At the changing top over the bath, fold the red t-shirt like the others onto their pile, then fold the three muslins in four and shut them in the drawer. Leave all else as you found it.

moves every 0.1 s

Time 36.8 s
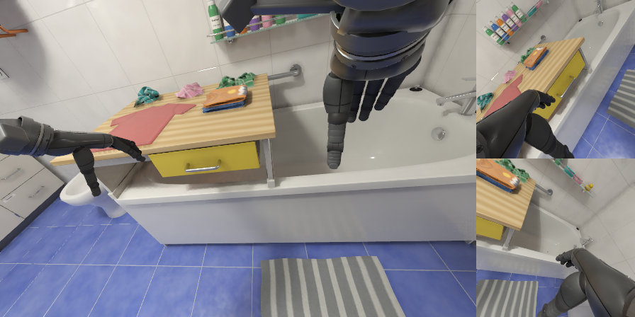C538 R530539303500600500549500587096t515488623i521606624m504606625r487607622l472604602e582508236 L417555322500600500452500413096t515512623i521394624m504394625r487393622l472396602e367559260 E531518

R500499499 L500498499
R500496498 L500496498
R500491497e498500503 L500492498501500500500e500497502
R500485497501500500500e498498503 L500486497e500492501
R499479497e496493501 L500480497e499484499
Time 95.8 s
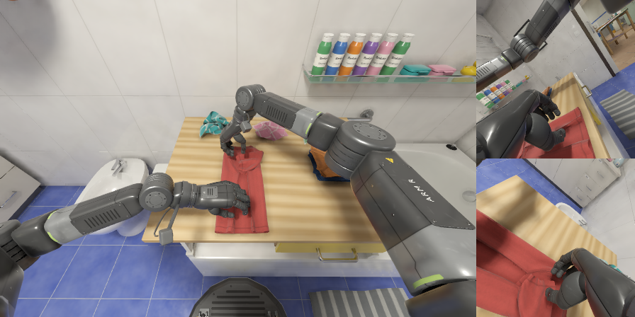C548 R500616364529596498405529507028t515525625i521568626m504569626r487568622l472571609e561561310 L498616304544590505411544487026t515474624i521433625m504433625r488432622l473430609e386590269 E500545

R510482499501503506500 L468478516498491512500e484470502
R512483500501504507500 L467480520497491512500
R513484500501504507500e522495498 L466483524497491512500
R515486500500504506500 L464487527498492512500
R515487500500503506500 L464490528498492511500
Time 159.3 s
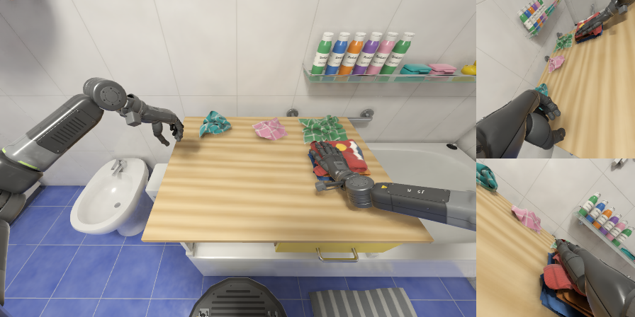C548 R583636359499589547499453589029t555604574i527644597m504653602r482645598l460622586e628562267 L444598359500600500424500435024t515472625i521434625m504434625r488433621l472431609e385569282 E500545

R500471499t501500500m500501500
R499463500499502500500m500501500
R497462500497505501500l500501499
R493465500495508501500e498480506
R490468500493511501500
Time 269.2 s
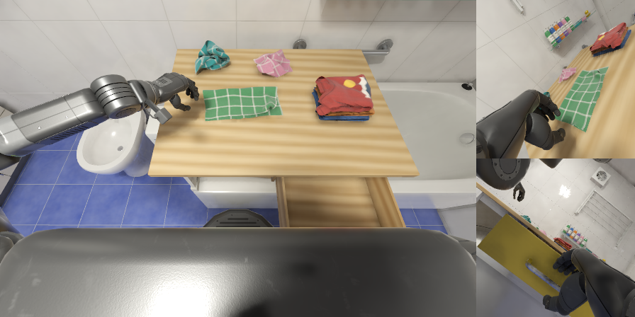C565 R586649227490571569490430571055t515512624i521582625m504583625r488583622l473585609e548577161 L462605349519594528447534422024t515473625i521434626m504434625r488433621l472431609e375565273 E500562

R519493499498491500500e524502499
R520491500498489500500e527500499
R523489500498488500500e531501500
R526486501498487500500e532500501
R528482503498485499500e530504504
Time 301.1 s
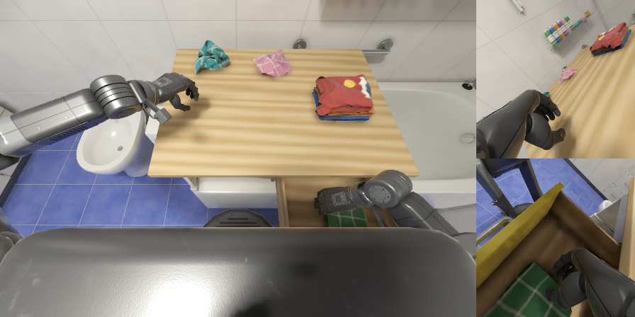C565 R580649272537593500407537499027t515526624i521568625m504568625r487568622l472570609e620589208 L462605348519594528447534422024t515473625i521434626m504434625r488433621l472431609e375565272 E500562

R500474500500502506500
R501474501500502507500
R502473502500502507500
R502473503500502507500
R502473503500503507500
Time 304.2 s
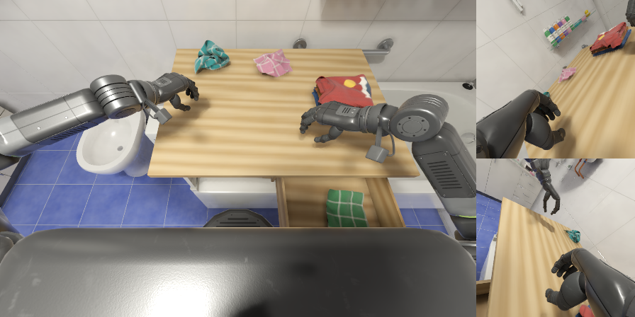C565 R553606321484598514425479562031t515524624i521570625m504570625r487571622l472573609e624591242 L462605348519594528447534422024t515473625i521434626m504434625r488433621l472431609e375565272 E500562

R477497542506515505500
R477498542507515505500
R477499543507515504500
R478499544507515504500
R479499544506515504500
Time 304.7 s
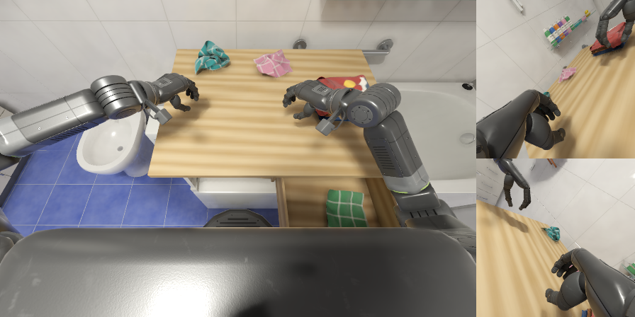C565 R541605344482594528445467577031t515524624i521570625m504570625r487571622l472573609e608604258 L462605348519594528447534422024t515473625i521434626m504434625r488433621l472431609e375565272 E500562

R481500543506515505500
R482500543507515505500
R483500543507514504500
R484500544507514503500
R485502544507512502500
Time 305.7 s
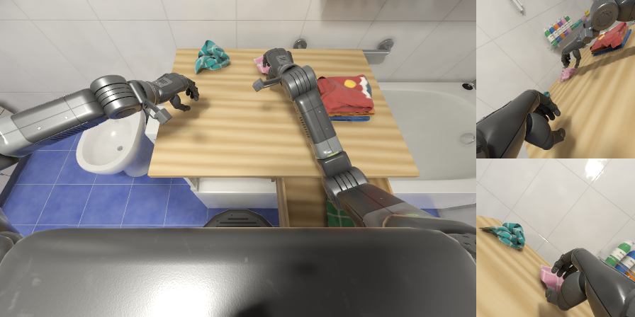C565 R527608387490584553483446583031t515524624i521570625m504571625r487571622l472573609e572611280 L463605348519594528447534422024t515473625i521434626m504434625r488433621l472431609e375565272 E500562

R492508537506509501500e488486521
R493507531505507501500e490486519
R495506524504506501500e491489516
R496505519503505500500e489493512
R498503513502503500500e489496507
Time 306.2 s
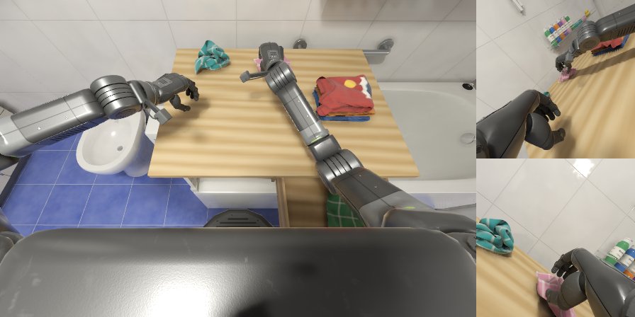C565 R523611404496580560494440580031t515524624i521570625m504571625r487571622l472573609e567605289 L463605348519594528447534422024t515473625i521434626m504434625r488433621l472431609e375565271 E500562

R499501508502502500500e491498503
hold
hold
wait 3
R502499499
hold
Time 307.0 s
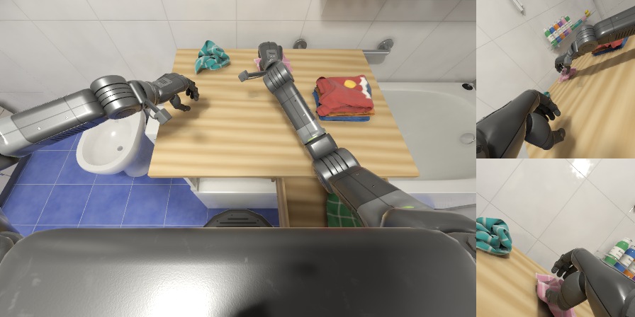C565 R523612406496579561495439579031t515524624i521570625m504570625r487571622l472573609e565605290 L463605348520594528447534422024t515473625i521434626m504434625r488433621l472431609e375565272 E500562

R502498498
hold
hold
hold
R501502501
R500505502
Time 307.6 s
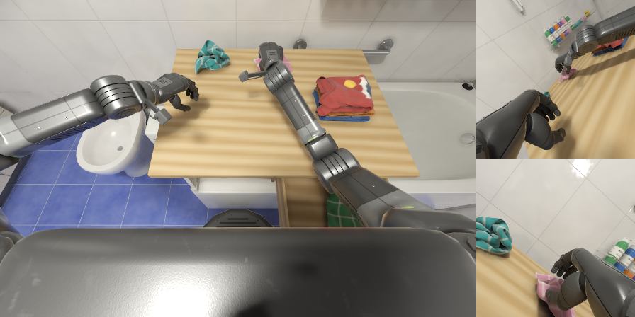C565 R523613406496579561495439579031t515524624i521570625m504571625r487571622l472573609e565605290 L463605348520594528447534422024t515473625i521434626m504434625r488433621l472431609e375565272 E500562

R499509505
R498512507
R498513508
R499512509
R500511511
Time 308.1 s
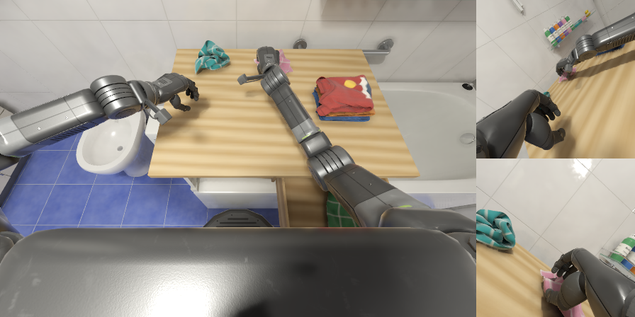C565 R522619410496579561495439579031t515524624i521570625m504570625r487571622l472573609e561604291 L463605348519594528447534422024t515473625i521434626m504434625r488433621l472431609e375565272 E500562

R500510511
R501509512
R501507512
R500505510
R501503507
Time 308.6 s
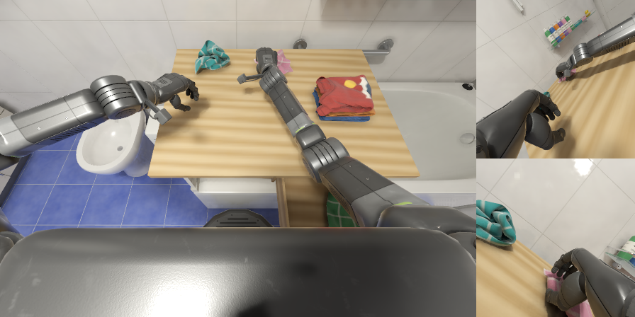C565 R522623416496579561495439579031t515524624i521570625m504571625r487571622l472573609e557600295 L463605348519594528447534422024t515473625i521434626m504434625r488433621l472431609e375565271 E500562

R501501503
hold
hold
Rt500502500i500498500m500497500r500497500l500497500
Rt500504500i500495500m500495500r500494500l500495500
Rm500495500l500495500
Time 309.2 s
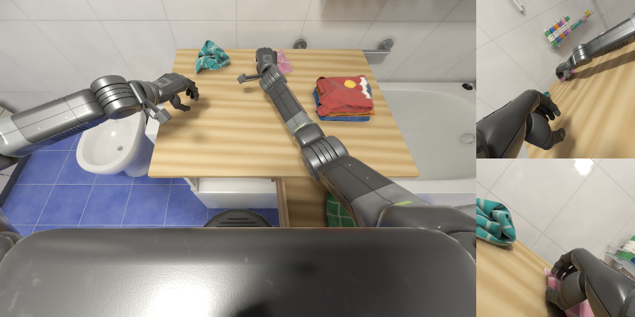C565 R522624417496579561495439579025t515527624i521567625m504567625r487567622l472570609e556599296 L463605348519594528447534422024t515473625i521434626m504434625r488433621l472431609e375565271 E500562

Rt500503500i500495500m500495500r500494500l500495500
Rt500503500i500495500m500495500r500494500l500495500
Rt500503500i500495500m500495500r500494500l500495500
Rt500503500i500495500m500495500r500494500l500495500
Rt500503500i500495500m500495500r500494500l500495500
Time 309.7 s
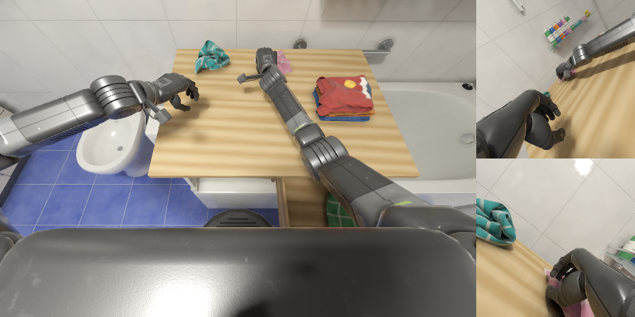C565 R522624417496579561495439579014t515531624i521560625m504560626r487558622l472562609e556599296 L463605348520594528447534422024t515473625i521434626m504434625r488433621l472431609e375565271 E500562

Rt500504500i500495500m500495500r500494500l500495500
Rt500504500i500495500m500494500r500494500l500495500
Rt500504500i500495500m500494500r500494500l500495500
Rt500504500i500495500m500494500r500494499l500495500
Rt500504500i500494499m500494499r500495499l500495500
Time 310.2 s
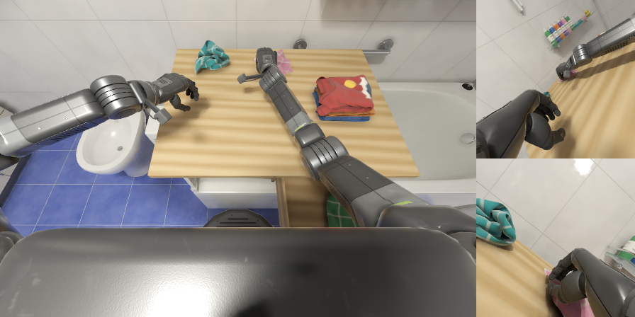C565 R522624417496579561495439579001t515536624i521553626m504551626r487549622l472555609e556599296 L463605348519594528447534422024t515473625i521434626m504434625r488433621l472431609e375565271 E500562

Rt500504500i500494499m500494499l500495500
Rt500504500i500495499m500496500l500495500
Rt500505500
Rt500506500
Rt500507499
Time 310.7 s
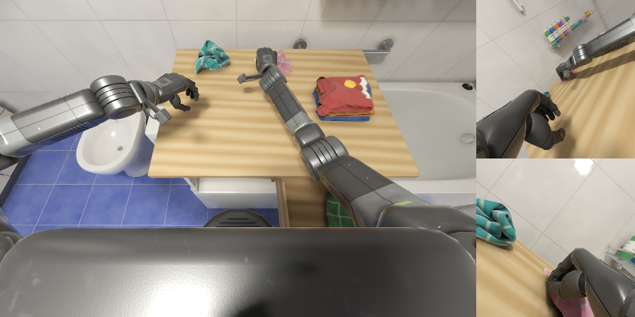C565 R522624417496579561495439579000t515539626i521549625m504548626r487547621l472549609e556599296 L463605348519594528447534422024t515473625i521434626m504434625r488433621l472431609e375565271 E500562

Rt500508499
Ri500499500
Rt501509497i500496499m501497498
Rt501513495i499493497m501495497
Rt501515494i499492497m501494497
hold
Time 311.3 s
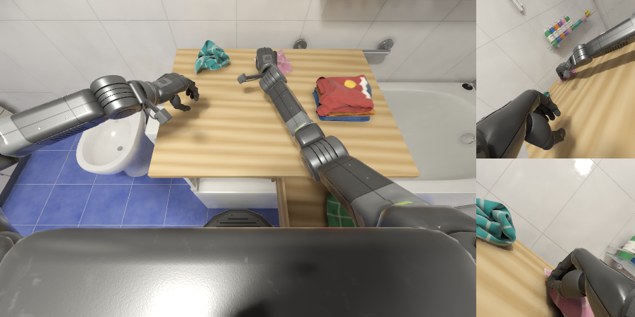C565 R522624417496579561495439579000t515541625i521549625m504548626r487547621l472549609e556599296 L463605348519594528447534422024t515473625i521434626m504434625r488433621l472431609e375565271 E500562

hold
hold
hold
hold
hold
hold
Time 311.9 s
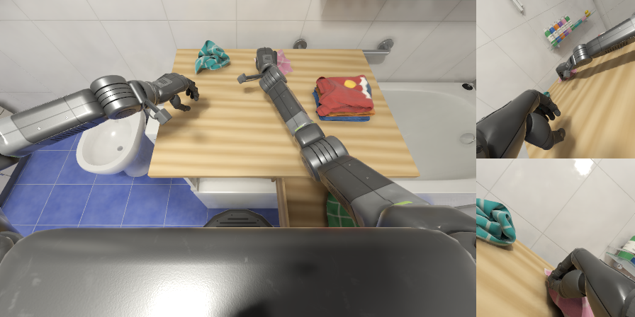C565 R522624417496579561495439579000t514542625i522549625m504548626r487547621l472549609e556599296 L463605348519594528447534422024t515473625i521434626m504434625r488433621l472431609e375565271 E500562

hold
R501496499
R501492498
R502486497
R502482495499500501500
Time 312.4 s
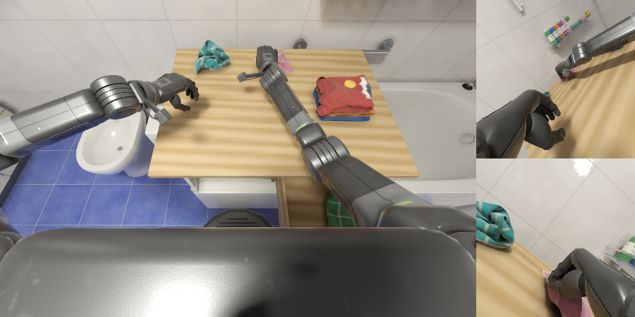C565 R522621417496579561495439579000t514542625i522549625m504548626r487547621l472549609e557599296 L463605348520594528447534422024t515473625i521434626m504434625r488433621l472431609e375565271 E500562

R502479494
R502479494499500500500
R501479494499499500500
R501478493498499500500
R502479493498500500500
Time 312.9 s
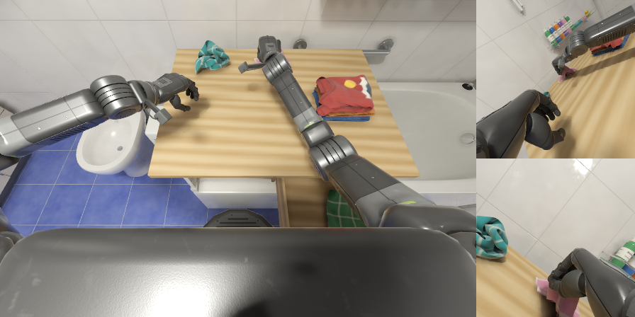C565 R523611414496580559495441580000t514542625i522549625m504548626r487547621l472549609e561599296 L463605348520594528447534422024t515473625i521434626m504434625r488433621l472431609e375565271 E500562

R502479493498500500500
R502480492498500500500e509495504
R503480492498500500500
R502485494
R501489496499500500500
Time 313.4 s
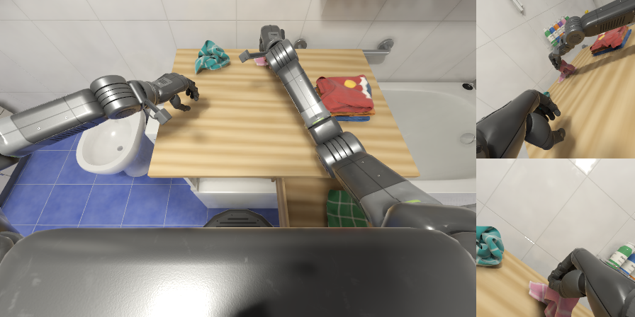C565 R523602410496582557495443582000t514542625i522549625m504548626r487547621l472549609e565597297 L463605348519594528447534422024t515473625i521434626m504434625r488433621l472431609e375565271 E500562

hold
hold
hold
hold
hold
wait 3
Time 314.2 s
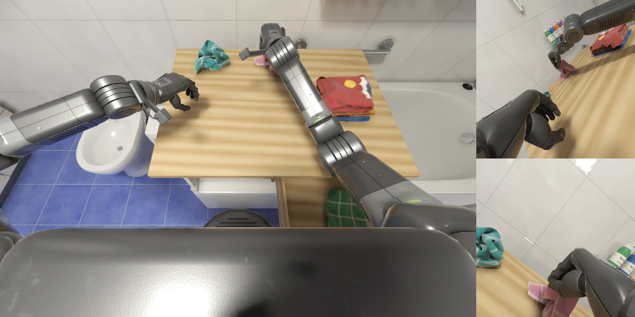C565 R523601410496583556495444583000t514542625i522549625m504548626r487547621l472549609e565597297 L462605348519594528447534422024t515473625i521434626m504434625r488433621l472431609e375565271 E500562

hold
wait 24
R501498499 Lt500501500i500499500m500498500r500498500l500499500
R501497499 L501498499500499499500t500502500i500498500
R502496498 Lm500498500l501498500
R502495498 L501498499499498499500
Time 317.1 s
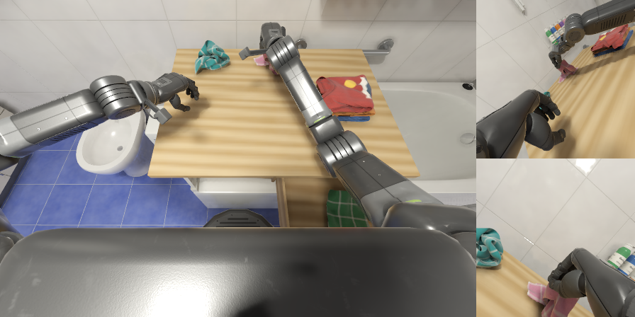C565 R523600410496583556495444582000t514542625i522549625m504548626r487547621l472549609e566597297 L463605348520594528448534422028t515475625i521432626m504432625r488432621l472429609e375565271 E500562

R502494498 L501497499499497499500
R502492498499501500500 L501496499499496498500
R502491498 L501496499498496498500
R501490498 L501496499498495498500
R501488497e504494504 L502495499498494497500
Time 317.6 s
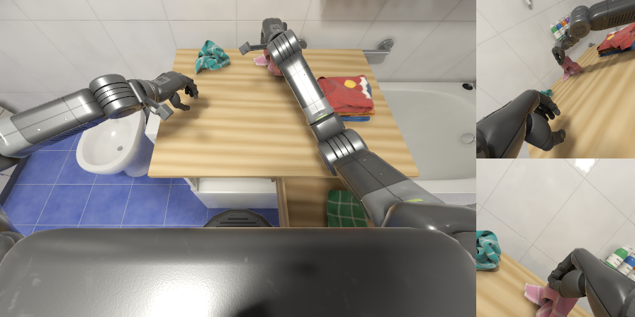C565 R524597409497583555496445583000t514542625i522549625m504548626r487547621l472549609e566596298 L463603348521594527456534417028t515475625i521432626m504432625r488432621l473429609e375566271 E500562

R502487497499500500500e507492505 L502495499498493497500
R502485497e508491506 L502494500497493496500
R502485496499501500500e507491506 L502494499497492496500
R502484496499501500500 L502494499496492496500
R502484496499501500500 L502494499497492496500
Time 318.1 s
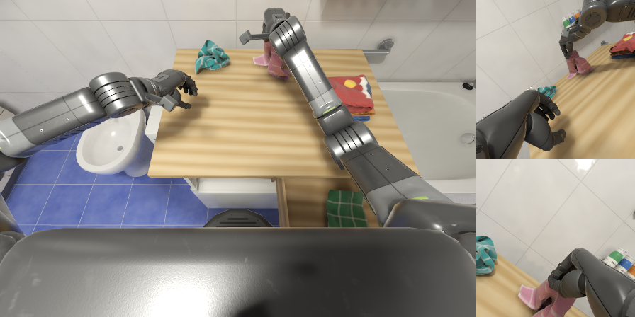C565 R524590408498584554496446584000t514542625i522549625m504548626r487547621l472549609e569591301 L463601348525594524470531410028t515475625i521432626m504432625r488432621l473429609e376568272 E500562

R502483496 L502494499496491495500e504500505
R501482495499501500500 L503495499496491495500e503500505
R501483495e505489506 L503494500497491496500
R501484495499501500500e509486507 L503494499497491496500
R502483495499501500500e508487506 L502494499497491496500
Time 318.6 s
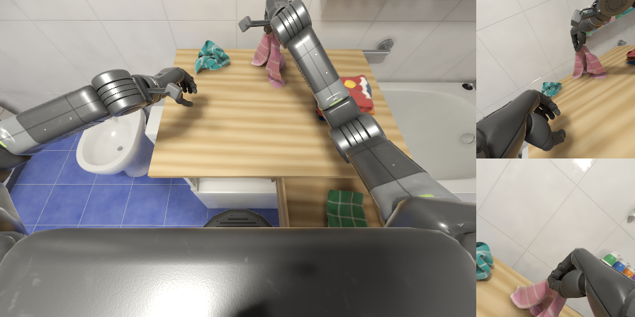C565 R525582406499585553498447585000t514542625i522549625m504548626r487547621l472549609e571587303 L464599348529593523488527405028t515475625i521432626m504432625r488432621l473429609e378568275 E500562

R502484495 L503495499496491495500
R501484495499500500500 L503495499497491495500
R501484495498501500500 L503495499497491495500
R501484494 L503495499498492494500
R501483494 L503496499499492493500
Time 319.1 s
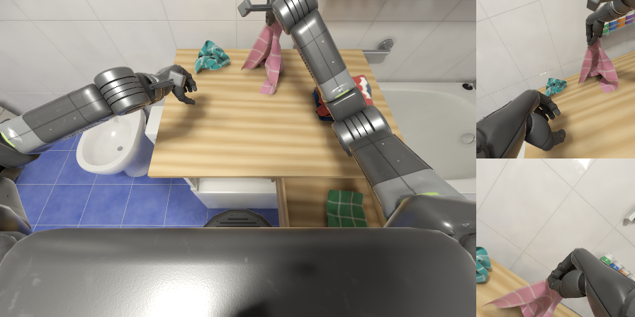C565 R525574404499586551499449586000t514542625i522549625m504548626r487547621l472549609e572583305 L465597348535591523505523403028t515475625i521432626m504432625r488432621l473429609e380570277 E500562

R501484494499500500500 L503496499499492493500
R501483495499501500500 L503495499500492493500
R500484495499502500500 L503495499500493493500
R500484494499502500500 L504496499500493493500
R500484493499502500500 L504496500499492493500
